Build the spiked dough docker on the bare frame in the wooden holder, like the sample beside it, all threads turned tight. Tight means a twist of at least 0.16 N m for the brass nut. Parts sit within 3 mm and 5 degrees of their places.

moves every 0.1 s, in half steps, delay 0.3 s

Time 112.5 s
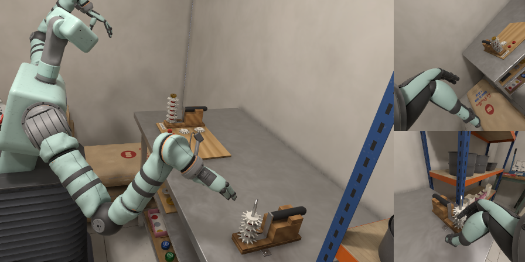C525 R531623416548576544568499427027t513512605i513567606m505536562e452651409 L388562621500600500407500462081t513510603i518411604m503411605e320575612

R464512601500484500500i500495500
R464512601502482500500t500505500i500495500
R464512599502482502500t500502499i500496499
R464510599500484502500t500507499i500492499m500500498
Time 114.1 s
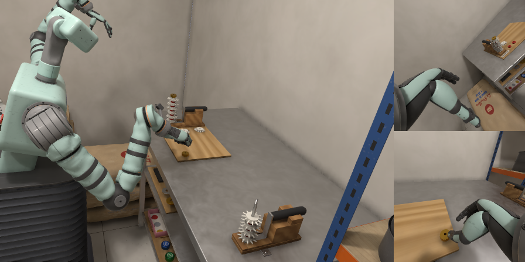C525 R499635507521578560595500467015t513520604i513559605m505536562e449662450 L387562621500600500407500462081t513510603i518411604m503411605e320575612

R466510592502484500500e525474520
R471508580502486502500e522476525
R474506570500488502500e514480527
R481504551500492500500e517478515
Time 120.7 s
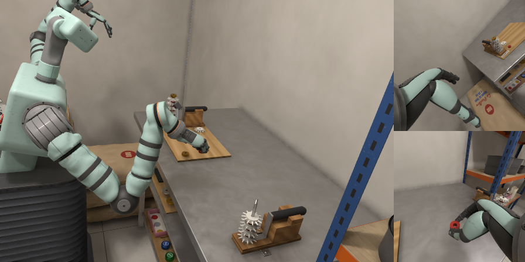C525 R518620463536578552582501443008t513524604i513553605m505537554e459652431 L387562621500600500407500462081t513510603i518411604m503411605e320575612

R530474402498516500500
R530474402500516498500
R532474402500520498500
R530476402500526500500
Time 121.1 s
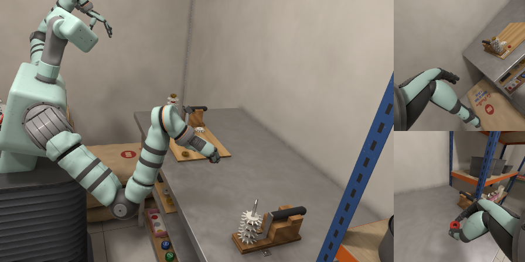C525 R526615441542578547574500433008t513524604i513553605m505537554e461647421 L388562621500600500407500462081t513510603i518411604m503411605e320575612

R530478402500522500500
R532482400498512498500
R530488406
R527492414500504498500
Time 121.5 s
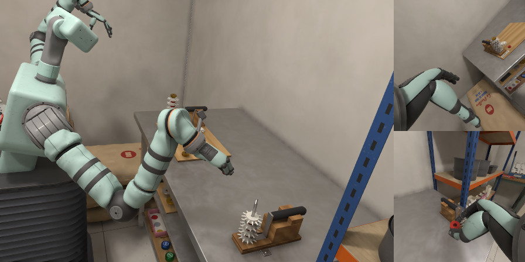C525 R533610419548578540563501422008t513524604i513553605m505537554e462640412 L388562621500600500407500462081t513510603i518411604m503411605e320575612

R522496430
R515498455
R509498477
R501498492498502500500t502506499i501494498m500500499
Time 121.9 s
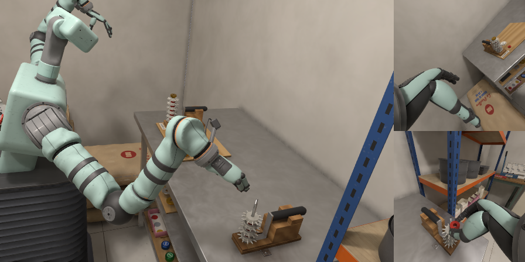C525 R540608399550578538560501420008t513524604i513553605m505537554e461635403 L388562620500600500407500462081t513510603i518411604m503411605e320575612

R498498498t501504500i500496499m501500500
Rm500500501
Rm500500502
Rm500500502
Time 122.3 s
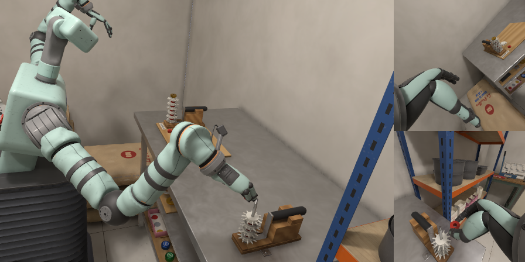C525 R542608394550578537559500419009t513524604i513553605m505537554e460633402 L388562621500600500407500462081t513510603i518411604m503411605e320575612

hold
hold
hold
hold
hold
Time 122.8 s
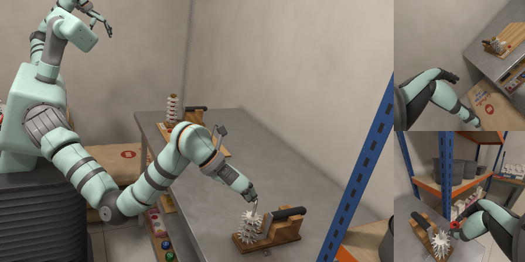C525 R542609394550578537559500419009t513524605i513554606m506537556e460634402 L388562621500600500407500462081t513510603i518411604m503411605e320575612

hold
R496496502
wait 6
R510498507
R523498515
R527498520
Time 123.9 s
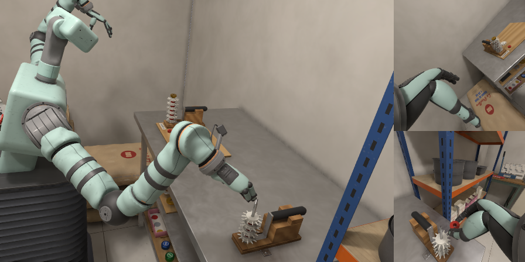C525 R541608395550578537559500419009t513524605i513554606m506537556e460634402 L388562621500600500407500462081t513510603i518411604m503411605e320575612

R527502520
R521506515500500498500
R513510509
R504512504
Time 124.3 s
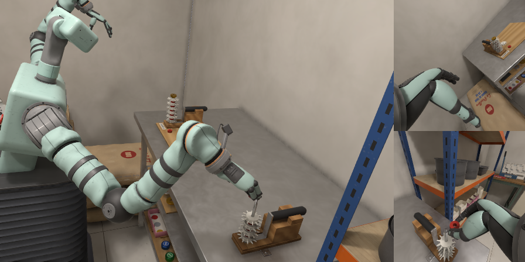C525 R547609398550578537559500419009t513524605i513554606m506537556e463632404 L388562621500600500407500462081t513510603i518411604m503411605e320575612

R498512500
R498512500
R498512500
R498512498
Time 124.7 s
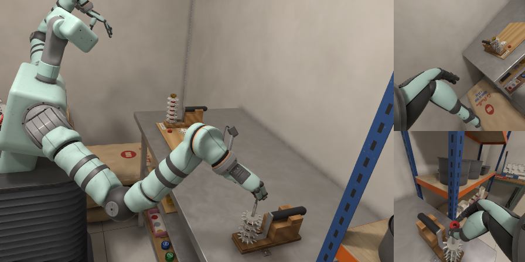C525 R549612400551578537559500419009t513524605i513554606m506537556e462633404 L388562621500600500407500462081t513510603i518411604m503411605e320575612

R498512498
R498512500
R498514500
R498524500
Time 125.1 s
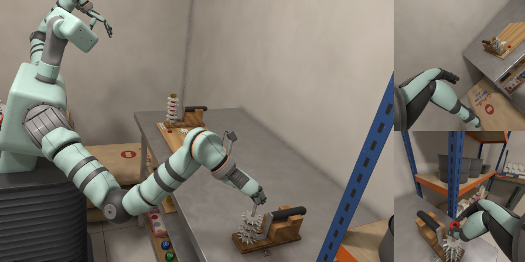C525 R550615400551578537559500419009t513524605i513554606m506537556e461635404 L388562621500600500407500462081t513510603i518411604m503411605e320575612

R498532498
R498532498t499505499m500500501
R498528500
R498522500
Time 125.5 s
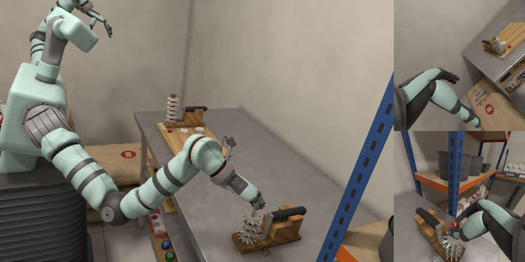C525 R549619400551578537559500419009t513524605i513554606m506537556e460638404 L388562621500600500407500462081t513510603i518411604m503411605e320575612

R498516498t500503499i500497499
Rt500501500i500499500
Rt501499500i500501500
R498498500t500499500i500501500
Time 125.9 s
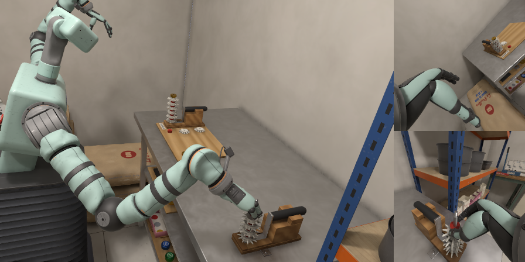C525 R549627400551578537559500419009t512524605i513554606m506537557e456642404 L388562621500600500407500462081t513510603i518411604m503411605e320575612

Rt500498500i500502500
Rt500497500i500503500
Rt500494500i500506500
Rm500499503
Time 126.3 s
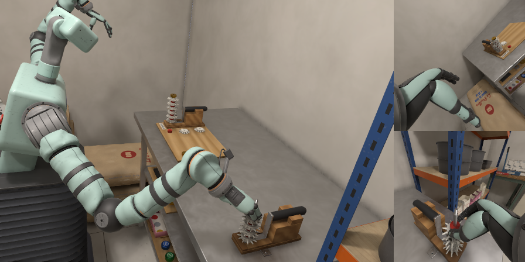C525 R549627400551578537559500419011t513523605i513555606m506537557e456642404 L388562621500600500407500462081t513510603i518411604m503411605e320575612

hold
Rm500500504
hold
Rm500500502
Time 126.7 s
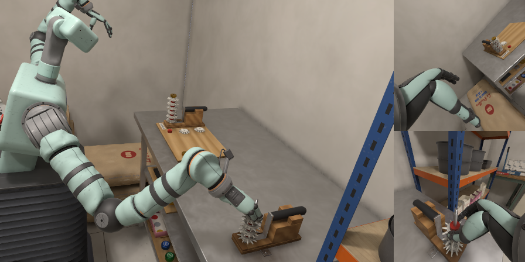C525 R549627400551578537559500419018t513518605i513561606m506536558e456642404 L388562621500600500407500462081t513510603i518411604m503411605e320575612

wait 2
R485478491
R469458486e499488486
R448456499502498500500
R433466522500494500500
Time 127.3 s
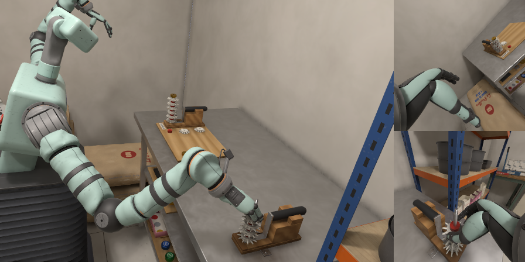C525 R549627400551578537559500419020t513517605i513562606m506536562e456642404 L388562621500600500407500462081t513510603i518411604m503411605e320575612

R444484558500488500500
R462502589502484500500
R471512604502482502500
R473512606500482502500
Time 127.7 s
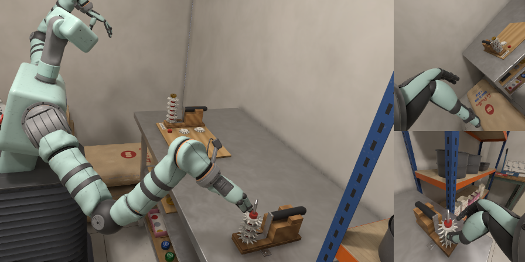C525 R538619402550577538562499421020t513517605i513562606m506536562e454644403 L387562620500600500407500462081t513510603i518411604m503411605e320575612

R473512606500484500500
R473512606502484500500
R473512606502484500500
R473512608502484500500
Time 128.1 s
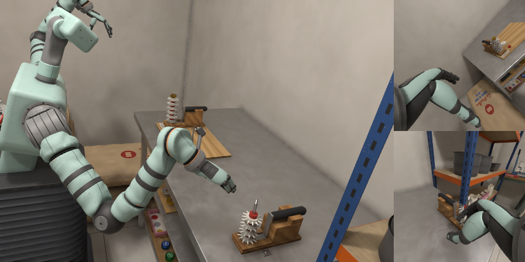C525 R531622425545578544571499429020t513517605i513562606m506536562e454650411 L388562621500600500407500462081t513510603i518411604m503411605e320575612

R475512606502484502500
R475512604502484502500
R473512604502484500500
R473510604502484500500
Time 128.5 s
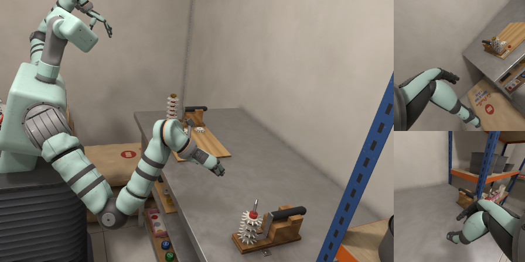C525 R525625449540577549578500438020t513517605i513562606m506536562e455654421 L388562621500600500407500462081t513510603i518411604m503411605e320575612

R473510604502484500500e505506546
R473510602502484500500e505504542
R475512602502484500500e503502546
R475512602502484500500e501500546
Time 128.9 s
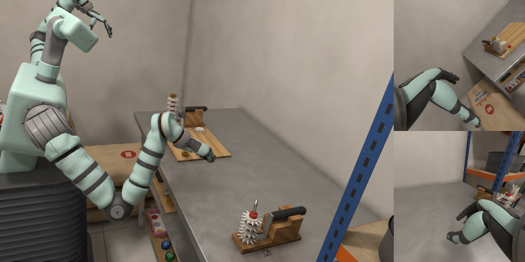C525 R520628473534577554585500447020t513517605i513562606m506536562e455656432 L387562621500600500407500462081t513510603i518411604m503411605e320575612

R473512602500486500500e503496546
R473510602500486500500e505494544
R475510602502484500500
R475512602502484500500
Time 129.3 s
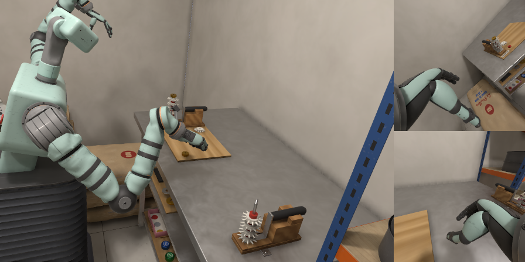C525 R514632496527577558590500457020t513517605i513562606m506536562e456657443 L388562621500600500407500462081t513510603i518411604m503411605e320575612

R475512602502484500500e505486544
R475510602502484500500e509482542
R474510600502484500500e507480544
R474510598502486500500e505478546
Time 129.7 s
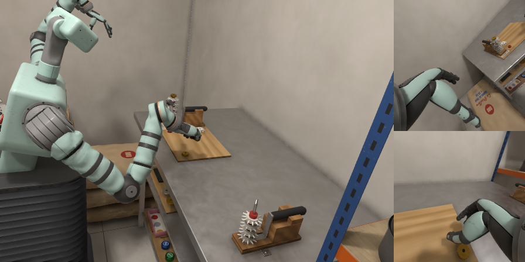C525 R509634517522577560594500466020t513517605i513562606m506536562e456655451 L387562621500600500407500462081t513510603i518411604m503411605e320575612

R478510590502486500500e505476544
R481508577502488500500e512472531
R486504555502492500500e521468517
R492502533502494500500e517476509
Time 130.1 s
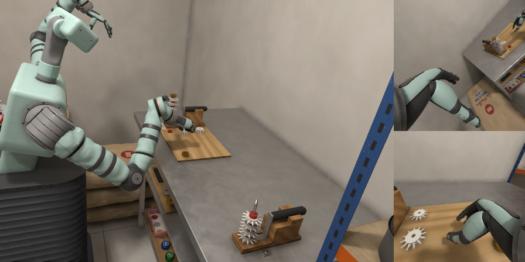C525 R502638543514577563598500478020t513517605i513562606m506536562e458650464 L387562621500600500407500462081t513510603i518411604m503411605e320575612

R497500514
hold
hold
hold
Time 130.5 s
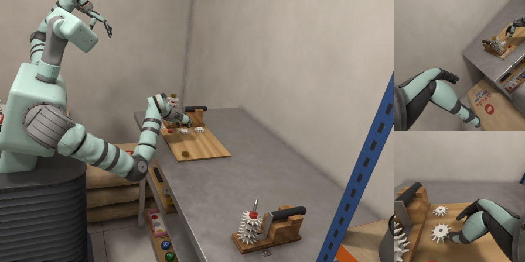C525 R500640554511576564599500483020t513517605i513562606m506536562e460645467 L387562621500600500407500462081t513510603i518411604m503411605e320575612

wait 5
R500496496
hold
hold
hold
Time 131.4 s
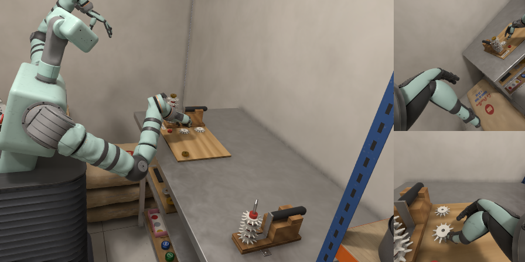C525 R500640554511576564599500484020t513517605i513562606m506536562e460645467 L387562621500600500407500462081t513510603i518411604m503411605e320575612

R501508514
R504518530
R504520532e507480514
R504520526500502500500e514476507
R503518514e510486503
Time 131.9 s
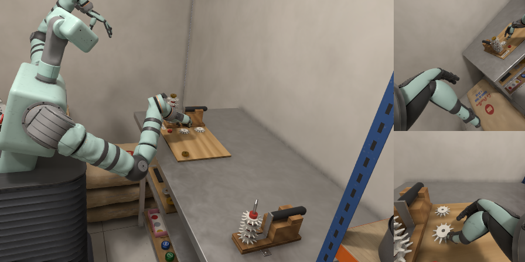C525 R500641557511576564599500484020t513517605i513562606m506536562e460644469 L387562621500600500407500462081t513510603i518411604m503411605e320575612

R500516504e502498500
R500516500
R498516498
R498508496
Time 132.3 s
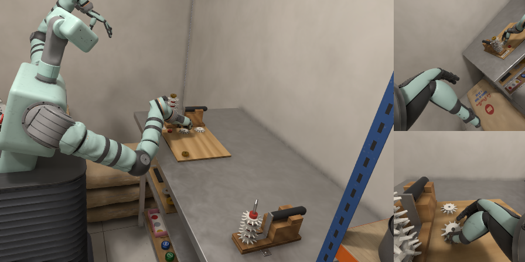C525 R501646562511576564599500483020t513517605i513562606m506536562e462642469 L387562621500600500407500462081t513510603i518411604m503411605e320575612

hold
hold
Rt499504500i500496500
Rt499503499i500497499
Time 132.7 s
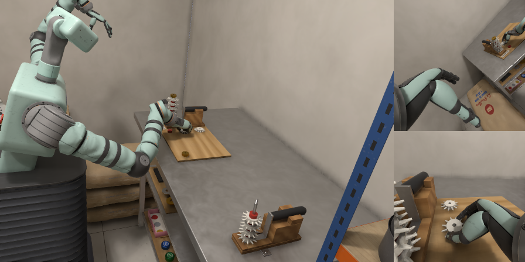C525 R501649562511576564599500483020t513517605i513562606m506536562e461643469 L387562621500600500407500462081t513510603i518411604m503411605e320575612

Rt500507499i501493499m500500499
Rt500509498i501492498m500500497
hold
Rm500500497
Rm500500497
hold
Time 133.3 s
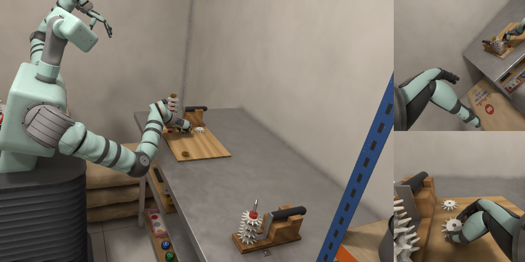C525 R501649562511576564599500483017t514518604i513560605m506536559e461643469 L387562621500600500407500462081t513510603i518411604m503411605e320575612

hold
R500496498m500500497
R500494498
R500488498t499506499i500494499
R498478496t500504500i500496500m500501500
R499460488m500501501
R502446476t500504499m500501502
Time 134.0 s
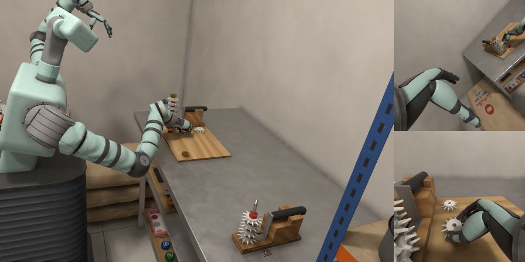C525 R501649562511576564599500483017t513518604i513560605m506536554e461642469 L388562621500600500407500462081t513510603i518411604m503411605e320575612

R511448449500506500500e513496479
R517460421500514500500e512508463
R520470405500516500500e507516453
R521474398500514500500t501506500i501494499e503518448
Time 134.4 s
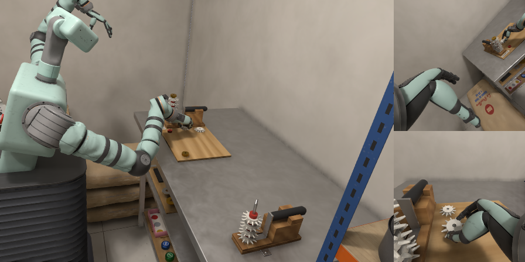C525 R502642560511576564599500483018t513518605i513561606m506537555e462641469 L387562621500600500407500462081t513510603i518411604m503411605e320575612

R523476398500514500500t501507499i501493498e503518448
R523476398500514500500t501508499i501492498e501516450
R521476398500514500500t501509498m500500499e501512452
R521476398498516500500m500500498e499508452
